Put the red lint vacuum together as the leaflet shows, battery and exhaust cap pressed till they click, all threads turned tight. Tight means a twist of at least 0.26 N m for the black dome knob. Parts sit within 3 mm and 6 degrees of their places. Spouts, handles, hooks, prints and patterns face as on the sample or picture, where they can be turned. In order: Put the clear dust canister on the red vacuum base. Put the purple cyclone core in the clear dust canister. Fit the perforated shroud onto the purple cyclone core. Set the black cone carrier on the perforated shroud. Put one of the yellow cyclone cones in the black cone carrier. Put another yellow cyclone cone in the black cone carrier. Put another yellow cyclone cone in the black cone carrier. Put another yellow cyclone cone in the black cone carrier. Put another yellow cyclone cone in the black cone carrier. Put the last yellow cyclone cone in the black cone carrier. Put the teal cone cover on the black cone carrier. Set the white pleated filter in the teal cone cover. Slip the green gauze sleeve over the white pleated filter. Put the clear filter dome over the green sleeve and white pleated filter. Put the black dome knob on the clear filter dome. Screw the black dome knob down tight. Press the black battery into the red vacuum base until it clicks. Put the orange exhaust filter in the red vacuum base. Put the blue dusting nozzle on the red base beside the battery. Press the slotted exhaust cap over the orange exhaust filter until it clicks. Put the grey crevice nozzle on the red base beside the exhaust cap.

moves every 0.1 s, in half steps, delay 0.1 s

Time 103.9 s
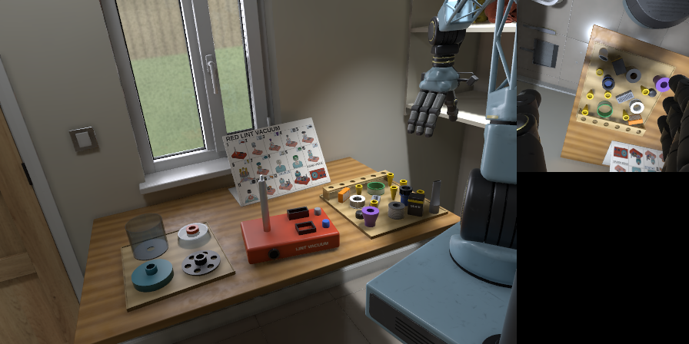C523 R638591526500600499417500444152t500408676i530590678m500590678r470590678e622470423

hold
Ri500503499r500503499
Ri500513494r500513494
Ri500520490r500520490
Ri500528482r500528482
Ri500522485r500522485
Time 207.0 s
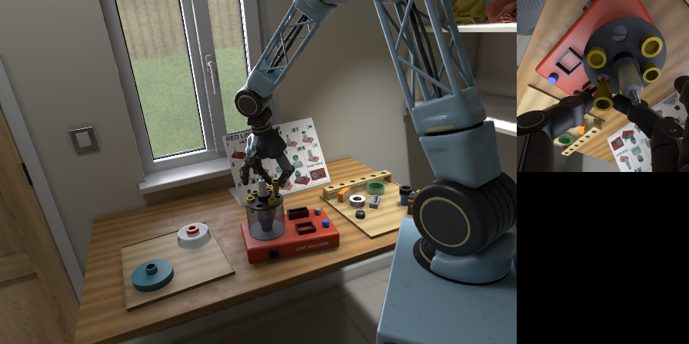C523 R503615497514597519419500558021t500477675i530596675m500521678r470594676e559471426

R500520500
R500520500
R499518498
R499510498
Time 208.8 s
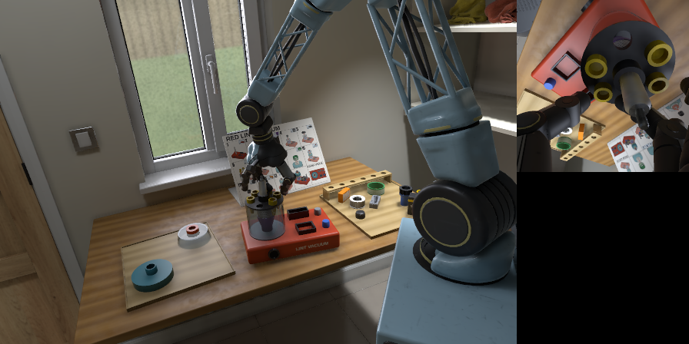C523 R503621497514597519419500558030t500472676i530607669m500526678r470606670e557473429

Ri500513491r500514490
Ri500507494r500508494
Ri500504496
R502498499t500498500m500502500r500502498
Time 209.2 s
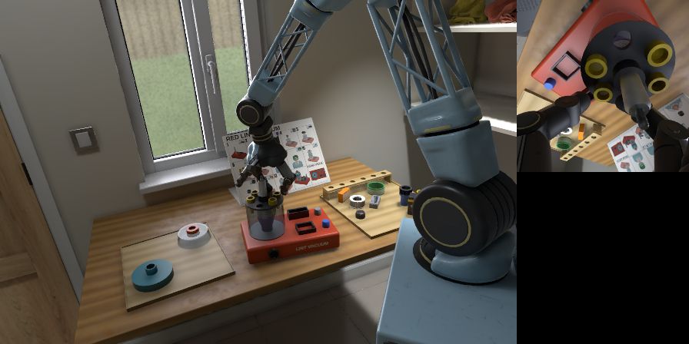C523 R503621497514597519419500558031t500472676i530623658m500526678r470623659e557473429

R505484502499502498500t500495500i500505496m500504500
R515472505499504498500i500505496m500504500
R545474514498510496500r500503497
R577484524496516495500i500503497
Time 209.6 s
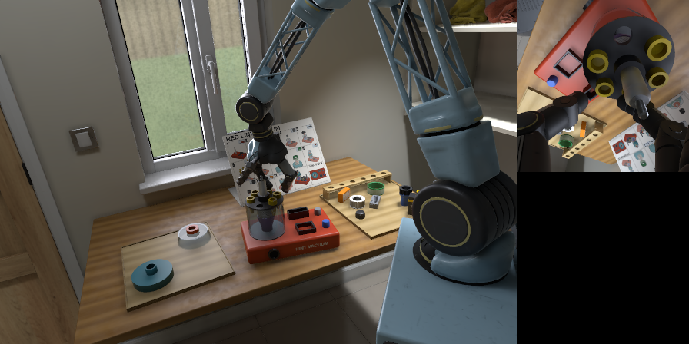C523 R505618497515597519419501559037t500468676i530622660m500529678r470622659e558472428

R601494534493520494500
R608500535493524494500
R610500536492524492500e528500516
R610500536492524492500e528502521
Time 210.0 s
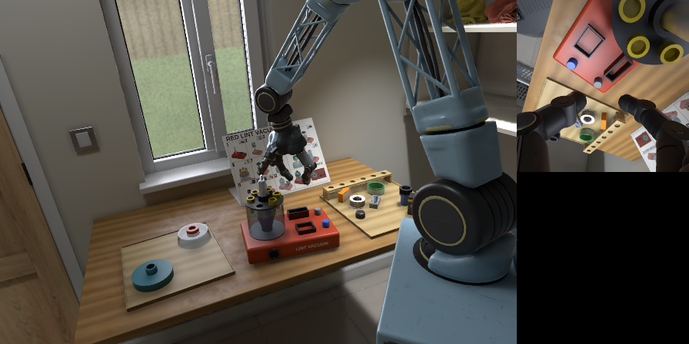C523 R527616504521597512430507571040t500467676i530625657m500531678r470622659e565471428

R611502538492524492500
R610504536493524494500
R610508534493524494500
R612512534493524494500
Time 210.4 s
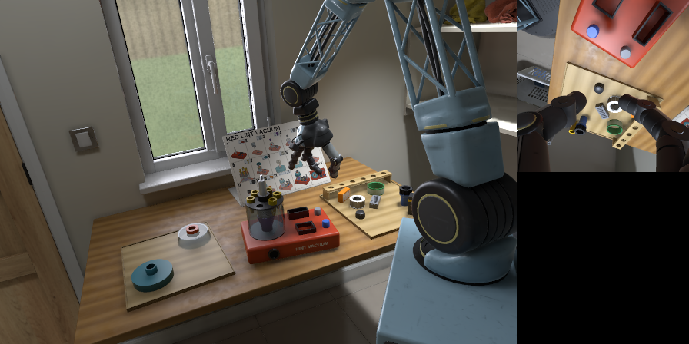C523 R547616510526597503442513580040t500467676i530625657m500531678r470622659e569471432

R608516535493524494500
R608518535491524495500
R608524535491522495500
R608526535491522495500
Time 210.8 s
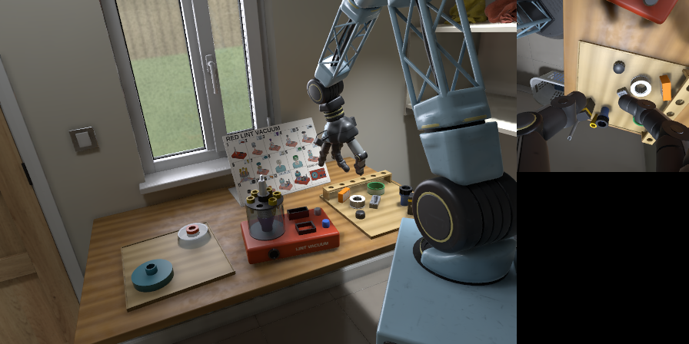C523 R570619517528596493457519588040t500467676i530625657m500531678r470622659e573474440

R607530533492522497500e529528559
R608532535492522497500e534532562
R608536535492522497500e534538566
R605540534492522497500e534542566
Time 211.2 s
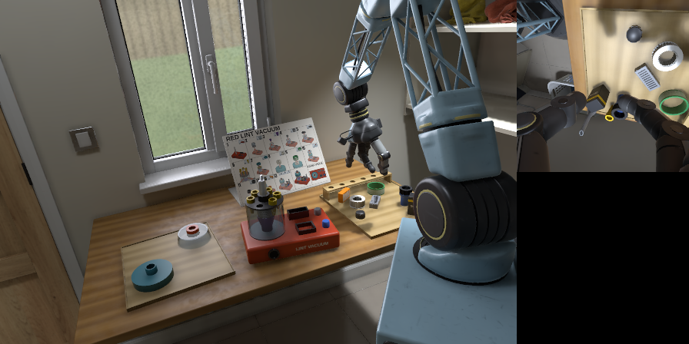C523 R595626525528594481474527593040t500467676i530625657m500531678r470622659e581482456

R604542532492522497500
R607540533492522497500
R605540534493522499500
R600542532493522499500
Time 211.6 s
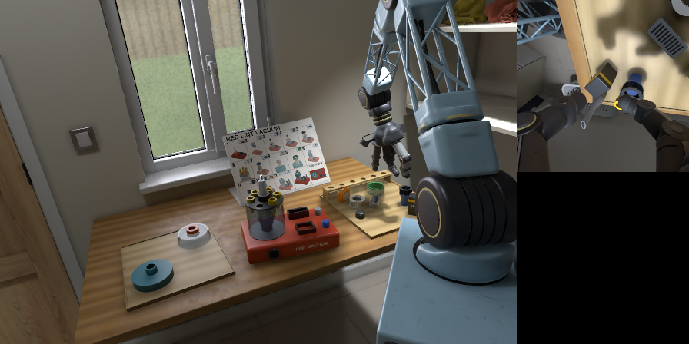C523 R615634531526592471488533594040t500467676i530625657m500531678r470622659e587490467

R584550525496518500500
R560558518497512499500
R532554508499506498500
R510542504
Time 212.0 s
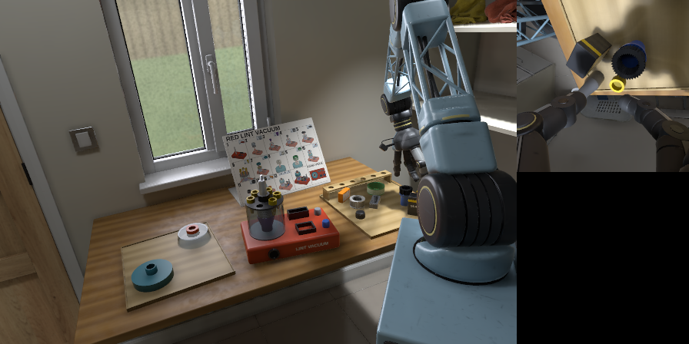C523 R632644536522591464501537593040t500467676i530625657m500531678r470622659e595502479

R501522502
hold
R499500498500500500500
hold
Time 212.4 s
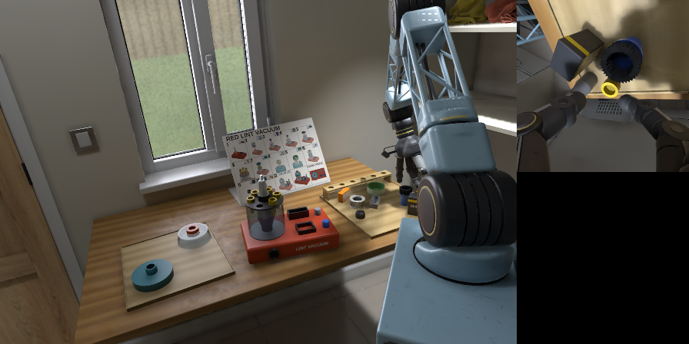C523 R634650537522590464502537593040t500467676i530625657m500531678r470622659e596505482

hold
R499516498
R499532498t500501500m500498500r500503497
R497538499t500505500m500495500e509520516
R498532501t500508500m500491500
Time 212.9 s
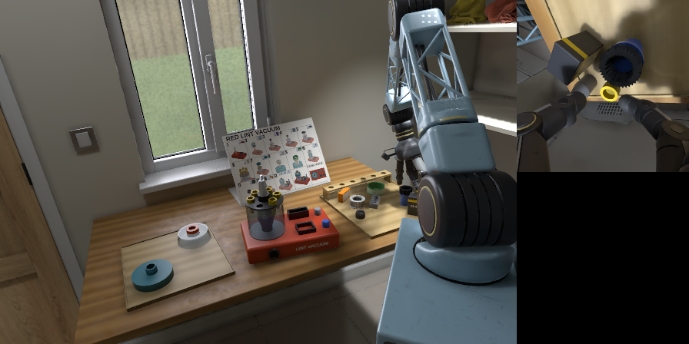C523 R634654536522590463502537593039t500467676i530625657m500530678r470622660e597508485

R499518498t500511500m500489500r500503497
Rt500501500m500499499
Rt500503499i500497502m500495498r500502498
Rt500505498i500493506m500490496r500498501
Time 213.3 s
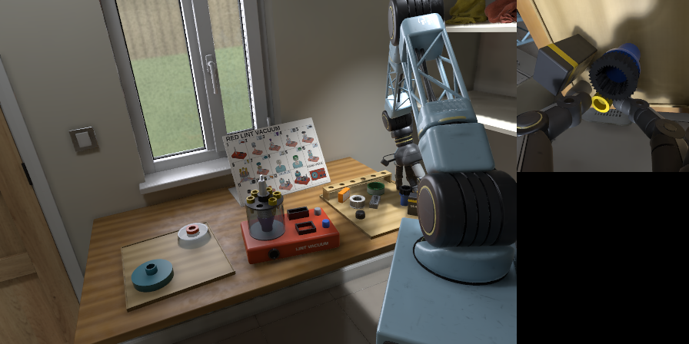C523 R633657536522590463502537593026t500474676i530625657m500523679r470621660e597509486

Rt500507498i500493506m500488497r500494505
R500500500i500492506m500490497r500493506
R500496500t500507498i500492506m500490497r500494504
R500480500t500508498i500492506r500495503
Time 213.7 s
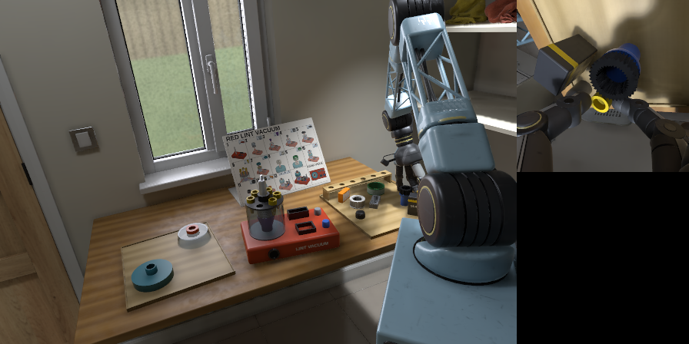C523 R633657536522590463502537593024t500474675i530618663m500521677r470614666e597509486

R500456500i500492505r500495503
R500428500i500492505r500493504
R497410499i500492505r500492505
R486404497500496500500t500507498i500492505r500493504
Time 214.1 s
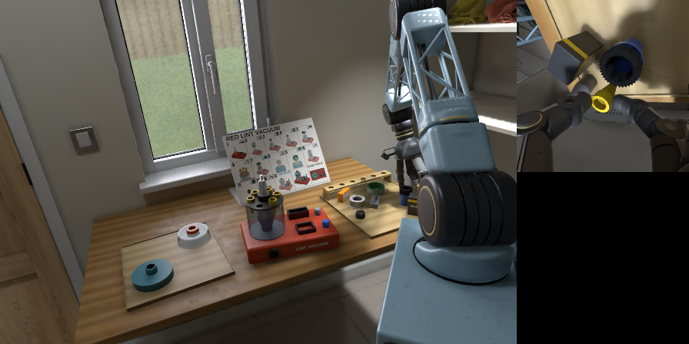C523 R633649536522591464502537593024t500474675i530608669m500522678r470608670e597505482

R468410496500492500500i500492504r500494503
R446426494500486500500
R428440493498482501500i500495502r500497501
R410454492497478499500i500496502r500497501
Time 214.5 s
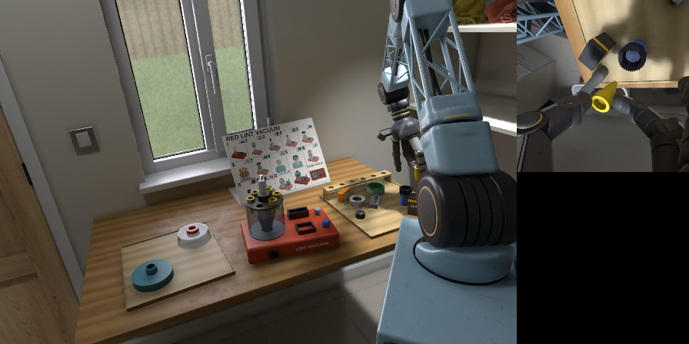C523 R625629535524591466495536593024t500474675i530598675m500522678r470599675e590492470

R397464491497474499500
R389470488500472500500r500497501e459474465
R387468489500472500500e464474465
R389468488500472500500
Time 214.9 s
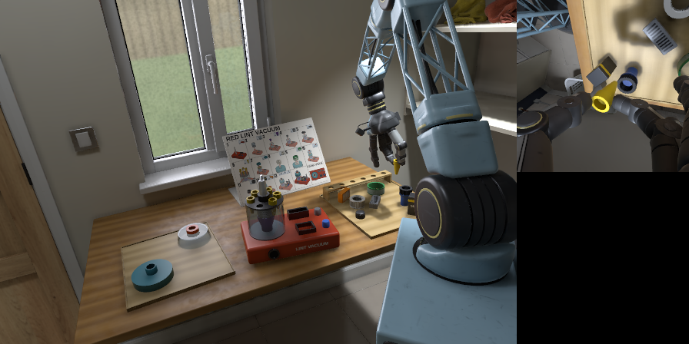C523 R604622534531591471478536590024t500474675i530595676m500522678r470596676e581486462

R389470488498472501500
R390470485498472501500
R393468482500474500500
R394468479500474500500
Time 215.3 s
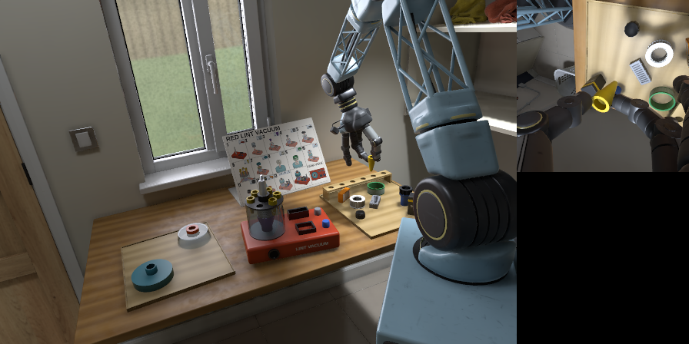C523 R584616532535591477462537585024t500474675i530595676m500522678r470595676e575483457

R396470474500472500500
R397470471498472501500
R397468467498472501500
R398468463500472500500
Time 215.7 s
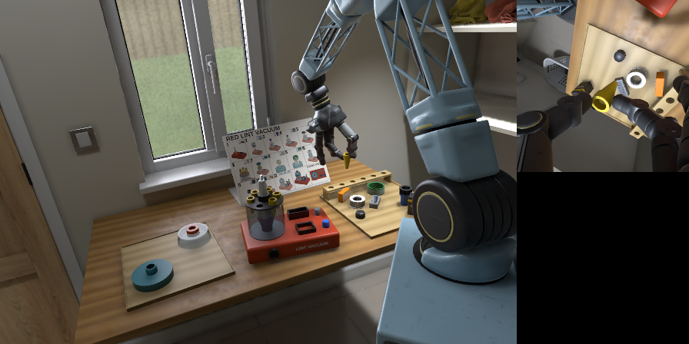C523 R562609527540590484446537575024t500474675i530595676m500522678r470595676e568479449

R401470459500472500500
R403470454500472500500e484488468
R404470451498474501500
R407468448498474501500
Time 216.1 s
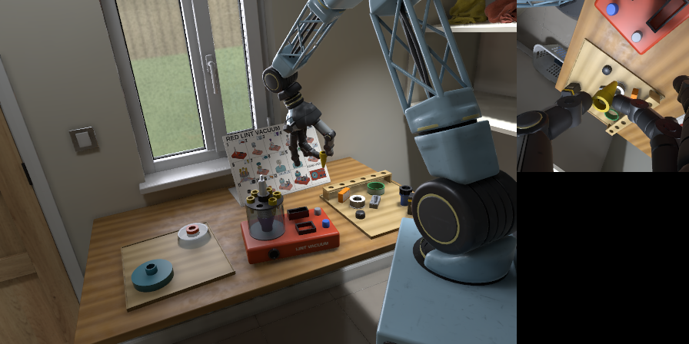C523 R539602518542590494430537561024t500474675i530595676m500522678r470595676e562476440

R405468444500472500500
R406470442500472500500
R409470438498472501500
R409470438498472501500
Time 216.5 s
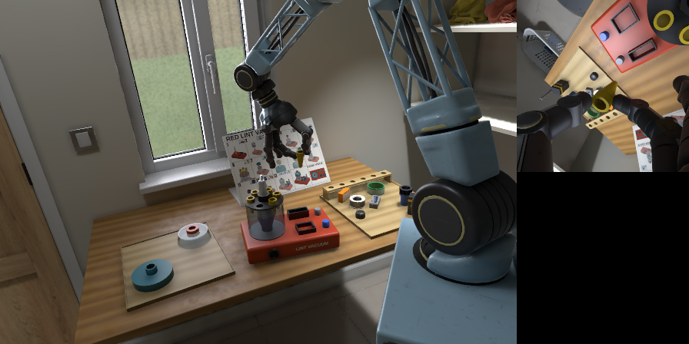C523 R521596508543590501420537548024t500474675i530595676m500522678r470595676e559474434

R409468438501472502500
R411472437501474502500
R414478440498474501500
R426496448497478499500
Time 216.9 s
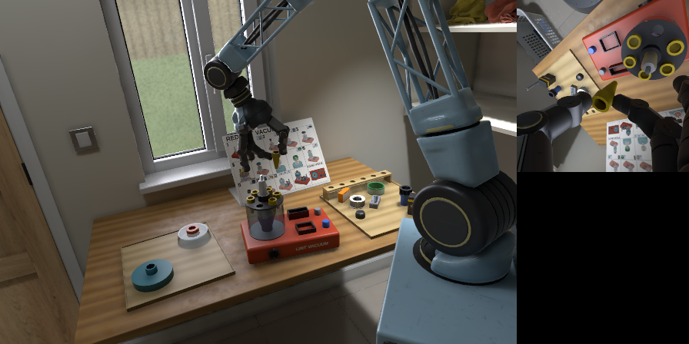C523 R500590493541591511411536529024t500474675i530595676m500522678r470595676e555472427

R439518458500482500500
R458548472500488500500e475514517
R473572483500492500500e473518529
R489588494
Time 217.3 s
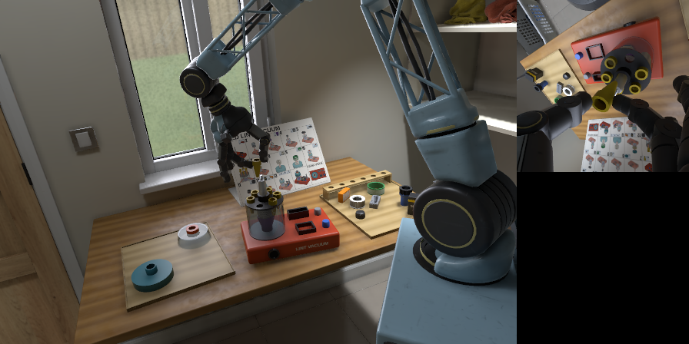C523 R489593486540590515409537518024t500474675i530595676m500522678r470595676e550474428

R497590497
R501572497499500503500
R502550499
R502524499
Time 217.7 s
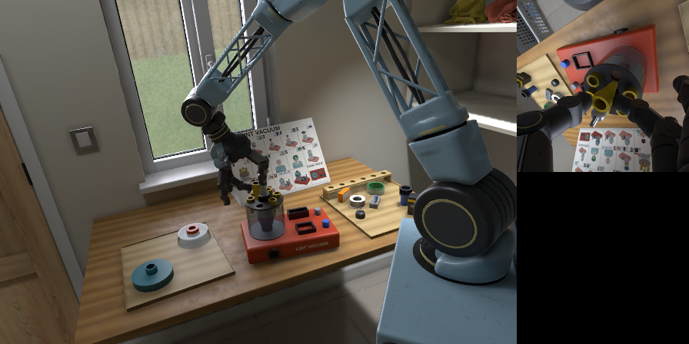C523 R488612485540590515409537517024t500474675i530595676m500522678r470595676e543479435

hold
hold
hold
R503500503
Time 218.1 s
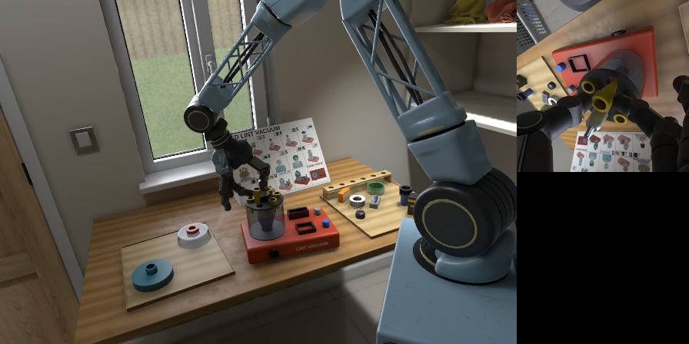C523 R488614485539591515409537517024t500474675i530595676m500522678r470595676e543480435

R506504504499500498500
R506506504
R501508502
R500512500
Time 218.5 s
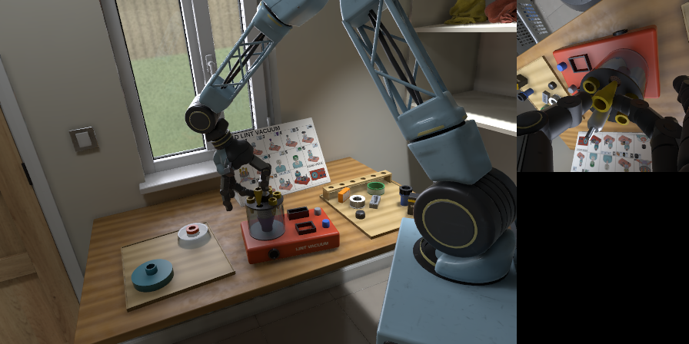C523 R489615486540590515409538517024t500474675i530595676m500522678r470595676e542480436

R500516500
R500518500
R500518500
R502518499
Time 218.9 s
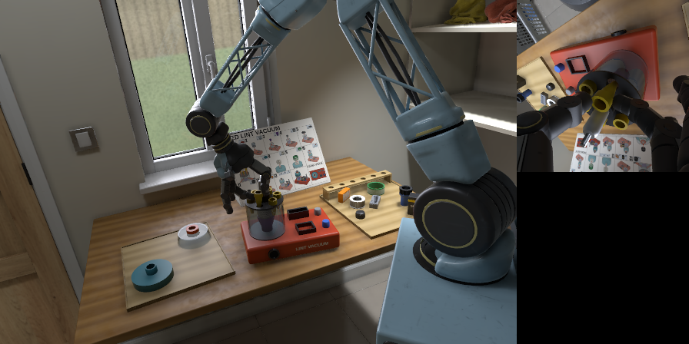C523 R488618486540590515409538517024t500474675i530595676m500522678r470595676e541481437

R500516500
R500510500
hold
hold
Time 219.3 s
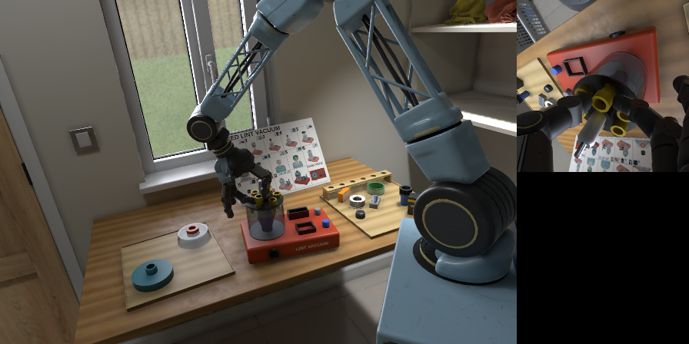C523 R488621486540590515409538517024t500474675i530595676m500522678r470595676e540482438

hold
R500504500t500504499m500495499
R500506500t500499500m500499500
Rm500501500
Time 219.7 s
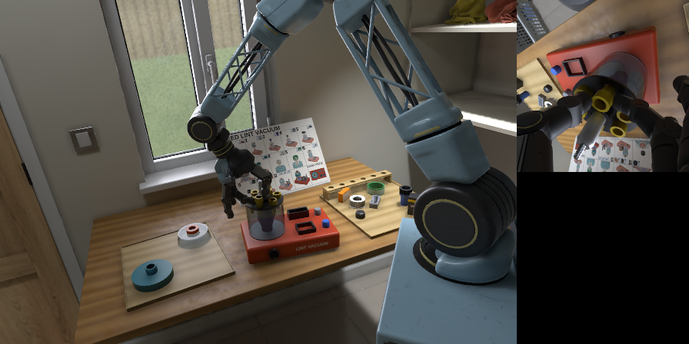C523 R489621486540590515409538517024t500474675i530595676m500522678r470595676e540482438

Rt500499500
Rt500499500m500501500
Rt500499500
Rt500498500m500501500
